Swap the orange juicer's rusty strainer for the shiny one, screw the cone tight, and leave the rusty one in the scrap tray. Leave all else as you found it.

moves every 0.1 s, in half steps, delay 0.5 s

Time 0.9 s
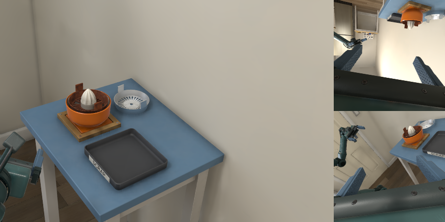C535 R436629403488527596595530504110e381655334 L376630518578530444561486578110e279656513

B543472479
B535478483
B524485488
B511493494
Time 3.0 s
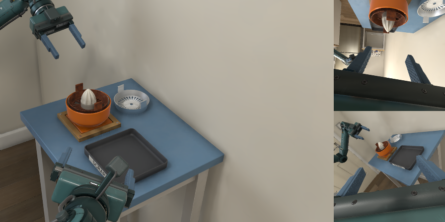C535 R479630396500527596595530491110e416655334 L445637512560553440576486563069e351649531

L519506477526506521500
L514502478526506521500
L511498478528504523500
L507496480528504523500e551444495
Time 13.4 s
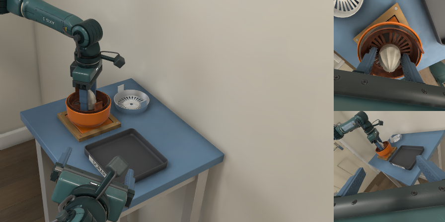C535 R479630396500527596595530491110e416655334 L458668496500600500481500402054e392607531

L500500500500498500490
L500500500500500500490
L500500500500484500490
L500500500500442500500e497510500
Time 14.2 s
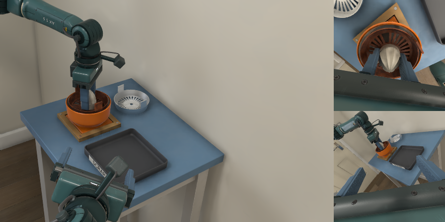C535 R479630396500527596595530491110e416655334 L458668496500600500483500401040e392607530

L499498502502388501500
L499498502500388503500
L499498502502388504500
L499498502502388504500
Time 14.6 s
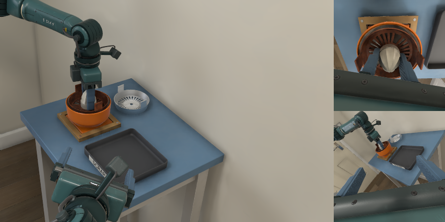C535 R479630396500527596595530491110e416655334 L458668496500600500549500413040e391609530

L499498502502388504500e502514494
L499498502502390504500
L499496502500390503500
L499496502499390504500
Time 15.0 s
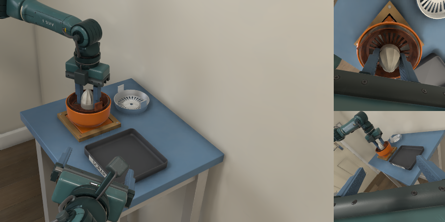C535 R479630396500527596595530491110e416655334 L459668496501600500597499476040e391611530

L499496502499388504500
L497496500499388504500
L497496500499388504500
L497496500498388503500
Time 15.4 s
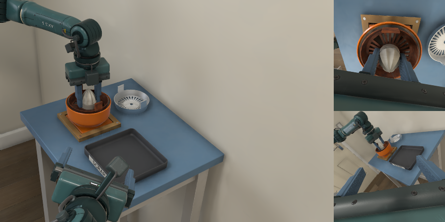C535 R479630396500527596595530491110e416655334 L459668496501600500584499555040e391614530

L497496500498390503500
L500496500499390502500
L500496500499388502500e497518493
L500494500499388502500
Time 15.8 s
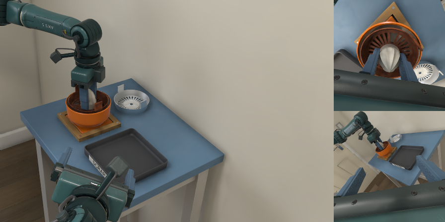C535 R479630396500527596595530491110e416655334 L459668496501600501506499600040e391616529

L500494500499388502500
L500494500500390500500
L500494500500390500500
L501494498500390500500
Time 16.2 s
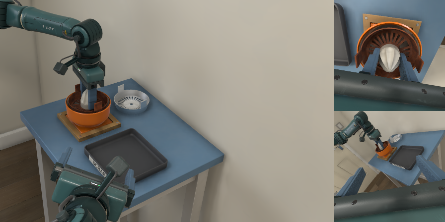C535 R479630396500527596595530491110e416655334 L458668496500600501439499579040e391618528

L501494498500388500500
L503494500500388500500
L503492500500406500500e502520487
L503492500500448500500
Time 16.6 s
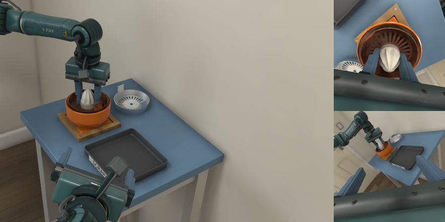C535 R479630396500527596595530491110e416655334 L458668496500600500400500509040e390622527

hold
hold
hold
L500500500500500500500
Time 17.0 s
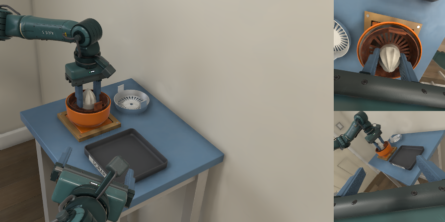C535 R479630396500527596595530491110e416655334 L458668496500600500430500429040e390628524

hold
hold
hold
L500500500500500500514
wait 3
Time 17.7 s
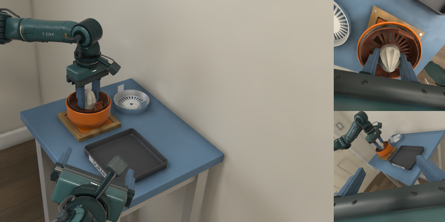C535 R479630396500527596595530491110e416655334 L458668496500600500435500424040e390628524

L498500499500512500500
L498498499500552500500
L501494498500590500500
L501496498500608500500
L500500500500610500500
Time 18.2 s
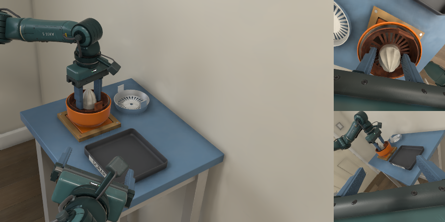C535 R479630396500527596595530491110e416655334 L458667496500600500435500424054e390628524

L499502502499610502500
L499500502500610500500
L500500500498612499500
L500500500498612499500
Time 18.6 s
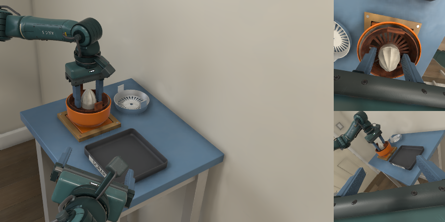C535 R479630396500527596595530491110e416655334 L458667496500600500413500451054e390626525

L500500500498612499500
L500500500500610500500
L500500500500610500500
L500500500500612500500
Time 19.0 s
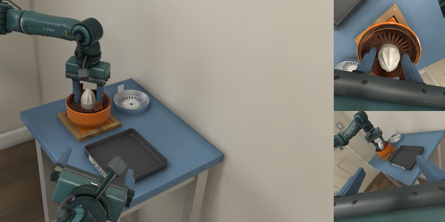C535 R479630396500527596595530491110e416655334 L458667496500600500405500530054e391622527

L500500500498612499500
L500500500497610500500
L500500500500610500500
L500500500500612500500
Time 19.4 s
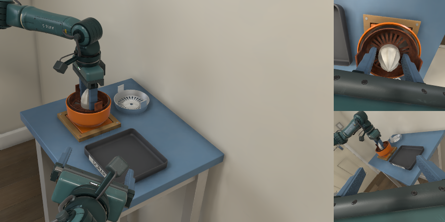C535 R479630396500527596595530491110e416655334 L458667496500600500457500590054e391618529

L500502500498612499500
L500500500498610499500
L500500500500610500500
L500500500500612500500
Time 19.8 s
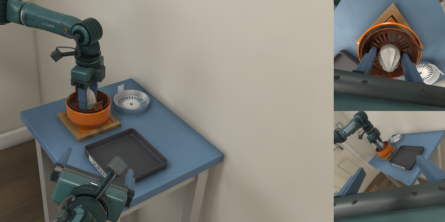C535 R479630396500527596595530491110e416655334 L458667496500600500537500593054e391615529

L500500500497610500500
L499500502497610500500
L500500500500612500500
L500502500500612500500
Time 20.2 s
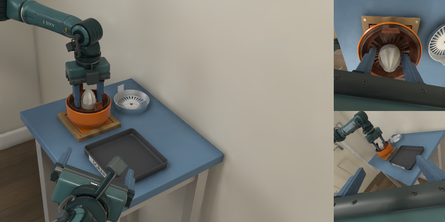C535 R479630396500527596595530491110e416655334 L458667496500600500593500536054e391612530

L500502500498612499500
L500500500498610499500
L500500500498610499500
L501500498500600500500
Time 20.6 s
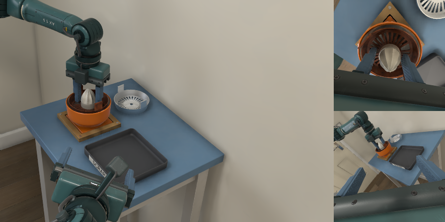C535 R479630396500527596595530491110e416655334 L458667496500600500590500456054e391610530

L500500500500560500500
L500500500500522500500
hold
L500500500500500500460
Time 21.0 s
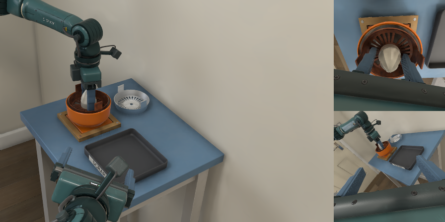C535 R479630396500527596595530491110e416655334 L458667496500600500528500404054e392608531

L500500500500498500460
L500500500500500500460
L498500499500500500460
L498500499500490500490
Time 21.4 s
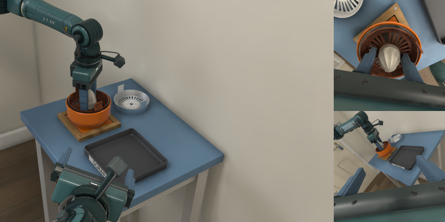C535 R479630396500527596595530491110e416655334 L458667496500600500481500402054e392607530

L500500500500450500490e497508500
L500498500500410500490
L500498500502392501500
L500498500502388501500
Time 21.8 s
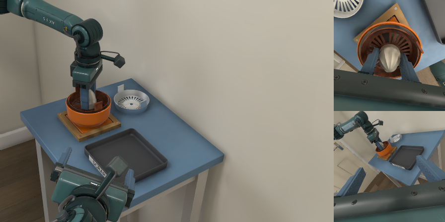C535 R479630396500527596595530491110e416655334 L458667496500600500481500402043e392607531

L500498500502388501500
L500498500502390501500
L500498500502390501500
L499498502500388503500
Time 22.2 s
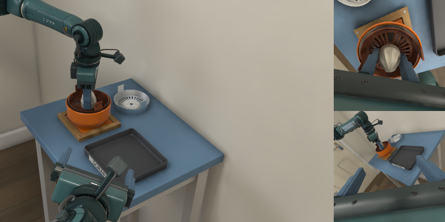C535 R479630396500527596595530491110e416655334 L458667496500600500516500401042e392609530

L499498502500388503500e501516496
L499498502502388504500
L499496502502390504500
L497496500500388503500
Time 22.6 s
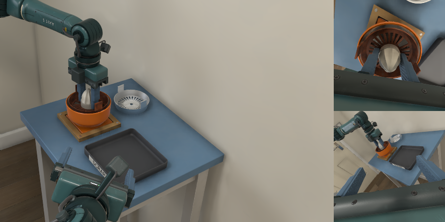C535 R479630396500527596595530491110e416655334 L459667496501600500588499453042e391611530

L497496500500388503500
L497496500500390503500
L497496500500390503500
L497496500499388504500
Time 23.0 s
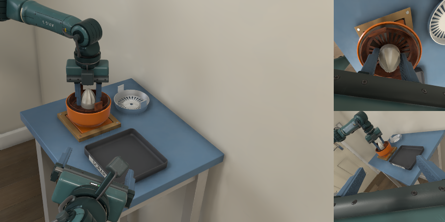C535 R479630396500527596595530491110e416655334 L459667496501600500597499523043e391613530

L497496500499388504500
L497496500499388502500
L498494499499388502500
L498494499499390502500
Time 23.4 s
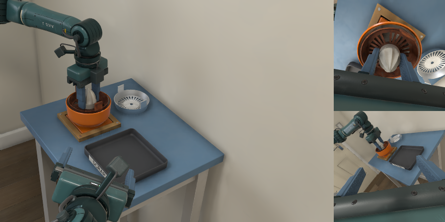C535 R479630396500527596595530491110e416655334 L459667496501600500540499591042e391616529

L498494499500390500500e500518493
L498494499500388500500
L498494499500388500500
L500494497500388500500
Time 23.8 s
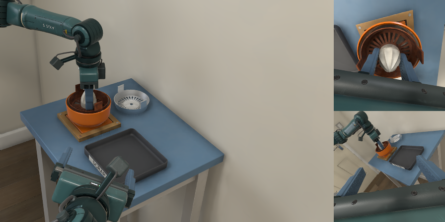C535 R479630396500527596595530491110e416655334 L459667496500600501470500595042e391617529

L500494497500390500500
L500492497500390500500
L501492498500388500500
L501492498500400500500
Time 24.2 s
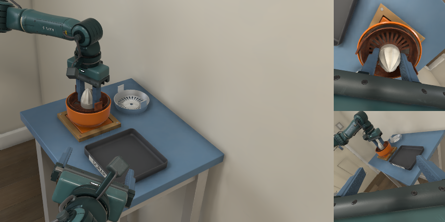C535 R479630396500527596595530491110e416655334 L459667496500600500410500543042e390621527

L501492498500440500500
L501492498500478500500
hold
hold
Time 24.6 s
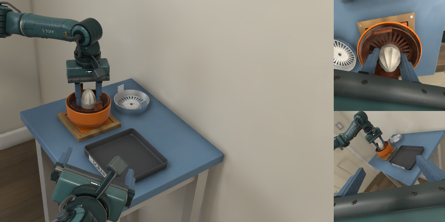C535 R479630396500527596595530491110e416655334 L458667496500600500407500463042e390625526

L500500500500500500500
hold
hold
hold
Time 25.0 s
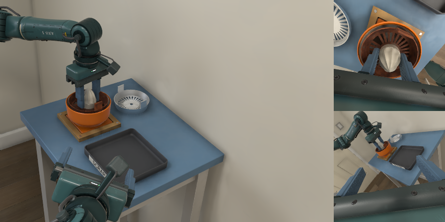C535 R479630396500527596595530491110e416655334 L458667496500600500435500424042e390627525

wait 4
L500500500500500500511
hold
hold
hold
L500500500500502500500
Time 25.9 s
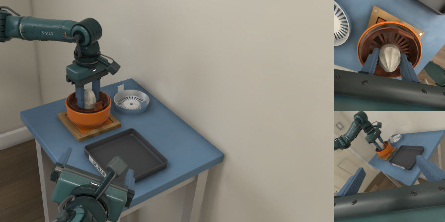C535 R479630396500527596595530491110e416655334 L458667496500600500435500424042e390627525

L500498500499534502500
L501494498499578502500
L500494500500604500500
L500498500500612500500
L500500500500612500500
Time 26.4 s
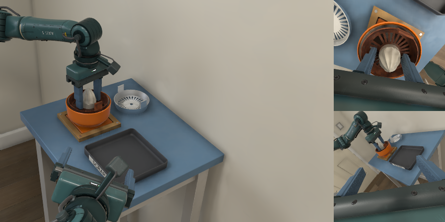C535 R479630396500527596595530491110e416655334 L458667496500600500435500424053e390627525

L500502500498610499500
L500500500498610499500
L500500500500612500500
L500500500500612500500
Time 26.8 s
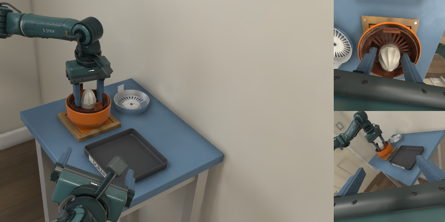C535 R479630396500527596595530491110e416655334 L458666496500600500404500472053e391623526

L500500500498612499500
L500500500498612499500
L500500500498612499500
L498502499500612500500
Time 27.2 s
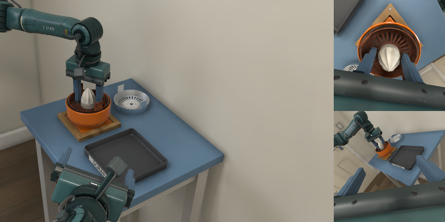C535 R479630396500527596595530491110e416655334 L458667496500600500409500542053e391620528

L500500500500610500500
L500500500500610500500
L500500500497610500500
L499500502497612500500
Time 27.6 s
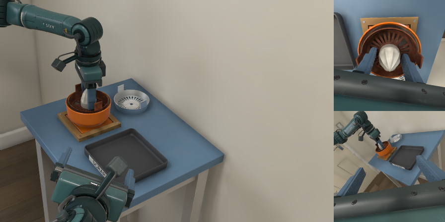C535 R479630396500527596595530491110e416655334 L458667496500600500480500598053e391616529

L499500502498612499500
L500502500498610499500
L501500498500610500500
L500500500500612500500
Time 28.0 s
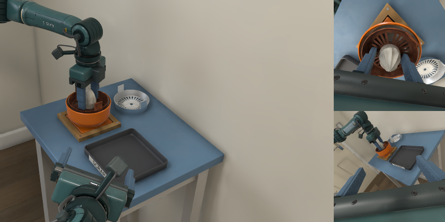C535 R479630396500527596595530491110e416655334 L458667496500600501549500587053e391614529

L500500500498612499500
L500500500498610499500
L500500500500610500500
L500500500500612500500
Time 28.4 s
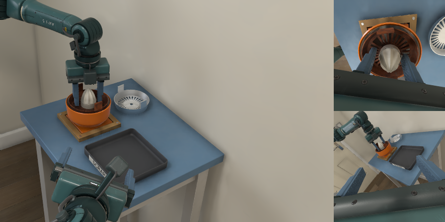C535 R479630396500527596595530491110e416655334 L458667496500600500597500523053e391611530

L500500500498612499500
L500502500498612499500
L500502500500610500500
L500500500500578500500
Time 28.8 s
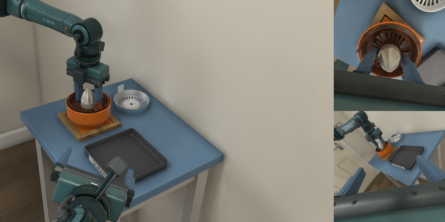C535 R479630396500527596595530491110e416655334 L458667496500600500583500444053e391609530

L500500500500534500500
hold
L500500500500500500460
L500498500500500500460
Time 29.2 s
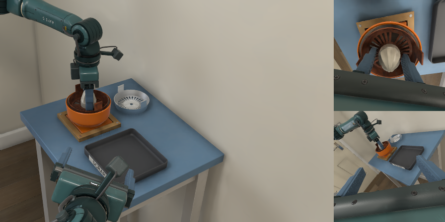C535 R479630396500527596595530491110e416655334 L458667496500600500515500401053e392608531

L500498500500500500460
L500500500500500500490
L500500500500498500490
L500500500500466500490
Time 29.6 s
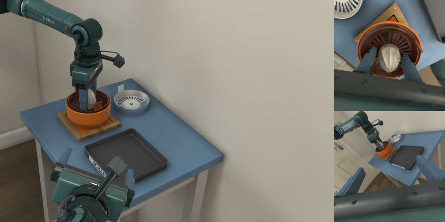C535 R479630396500527596595530491110e416655334 L458667496500600500480500402053e392607531

L500498500500422500500
L500498500502398501500
L500498500502390501500e500514497
L500498500502388501500
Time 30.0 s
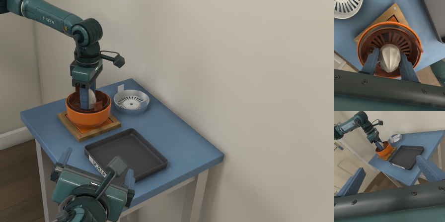C535 R479630396500527596595530491110e416655334 L458667496500600500480500402042e392607531

L500498500502388501500
L500498500502390501500
L500498500500390503500
L499498502500390503500
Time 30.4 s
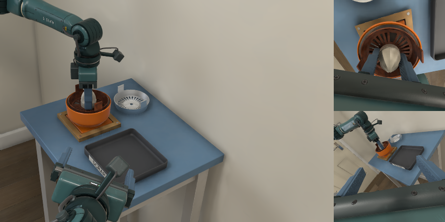C535 R479630396500527596595530491110e416655334 L458667496500600500536500407042e391609531

L499496502500388503500
L499496502500388503500
L499496502500388503500
L499496502500388503500
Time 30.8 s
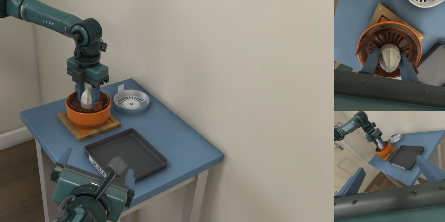C535 R479630396500527596595530491110e416655334 L459667496501600500593499463042e391611530

L497496500500388503500
L497496500500388503500
L497496500499390504500
L497496500500390503500
